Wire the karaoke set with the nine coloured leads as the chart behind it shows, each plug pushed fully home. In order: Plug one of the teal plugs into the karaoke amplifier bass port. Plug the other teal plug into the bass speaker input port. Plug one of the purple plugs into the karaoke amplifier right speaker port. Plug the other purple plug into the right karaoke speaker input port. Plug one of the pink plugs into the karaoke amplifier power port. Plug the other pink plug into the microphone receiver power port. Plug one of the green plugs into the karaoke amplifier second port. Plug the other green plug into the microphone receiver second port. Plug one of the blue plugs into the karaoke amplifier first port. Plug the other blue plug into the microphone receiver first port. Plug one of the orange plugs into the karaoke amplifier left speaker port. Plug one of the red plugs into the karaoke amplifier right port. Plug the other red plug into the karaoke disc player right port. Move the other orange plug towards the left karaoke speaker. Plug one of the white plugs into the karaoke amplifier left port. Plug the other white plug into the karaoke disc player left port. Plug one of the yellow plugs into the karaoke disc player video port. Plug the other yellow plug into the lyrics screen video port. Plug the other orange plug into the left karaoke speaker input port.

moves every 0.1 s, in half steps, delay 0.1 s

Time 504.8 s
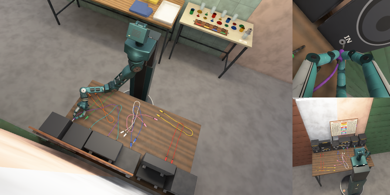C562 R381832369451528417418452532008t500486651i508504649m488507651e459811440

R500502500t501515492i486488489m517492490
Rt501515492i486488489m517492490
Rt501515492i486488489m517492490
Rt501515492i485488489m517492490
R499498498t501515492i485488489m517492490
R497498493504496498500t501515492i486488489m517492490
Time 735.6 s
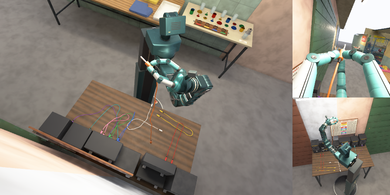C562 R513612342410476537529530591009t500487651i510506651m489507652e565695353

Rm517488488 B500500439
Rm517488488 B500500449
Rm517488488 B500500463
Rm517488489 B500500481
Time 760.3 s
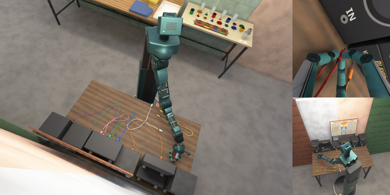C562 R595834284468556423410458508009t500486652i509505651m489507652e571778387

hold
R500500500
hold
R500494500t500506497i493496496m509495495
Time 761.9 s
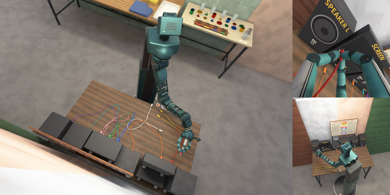C562 R599779298464530412409467526006t500488651i508504650m490506651e572786402

R510400537474508503500
R510400537474508503500
R512398537474506505500
R512398537474506505500t500517490i480488484m523487483
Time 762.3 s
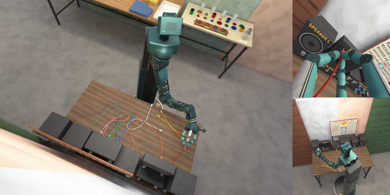C562 R600759304460515410411472535006t500488651i508504650m490506651e575786404

R510398537474506505500t500516491i481489486m522488485
R510400537474506507500t500513493i485491489m518490488
R510400537474508507500i485491489
R512402537475508509500i485491489
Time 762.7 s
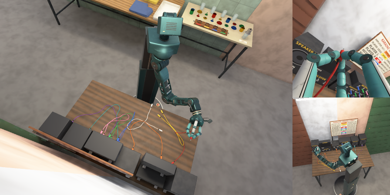C562 R603736313456495410413476544006t500488651i508505650m489506651e581783404

R512400537475506509500i485490489
R510398537475506509500
R510400537475506511500
R510400537475506511500
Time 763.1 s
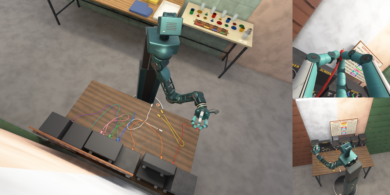C562 R605714321453477415417480552006t500487651i508505650m489506651e589779403

R510398537475506511500
R510398535477506513500
R510400535477506513500
R508400532479506513500
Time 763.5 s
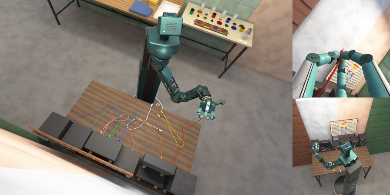C562 R607689330452456424422483560006t500487651i508505650m489506651e600770400

R508398532479506513500
R508398532481504513500
R508396530481504515500
R506396528483504515500
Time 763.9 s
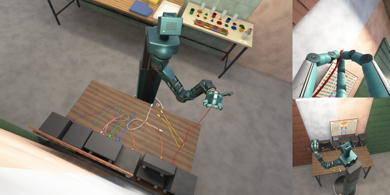C562 R609669336453443432425485564006t500487651i508505650m489506651e606762398

R507396526485504513500
R507394526485504511500
R507394524485504511500
R505394522487502511500
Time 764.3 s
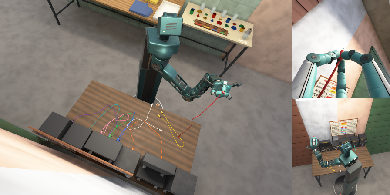C562 R611646343457431441429485569006t500487651i508505650m489506651e614748394

R503392518491502510500
R501394514494502508500
R501406510494502506500
R502420506496500504500
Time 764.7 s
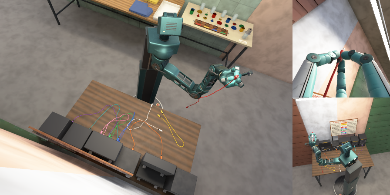C562 R612622347461424447431486571006t500487651i508505650m489506651e620729391

R500440504
R500458502500500502500
R500478500
R500492500
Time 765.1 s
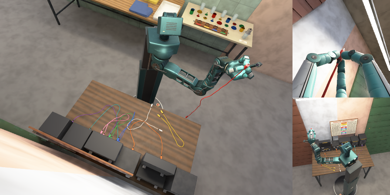C562 R612609348462423449432486572006t500487651i508505650m489506651e622717390

hold
hold
hold
hold
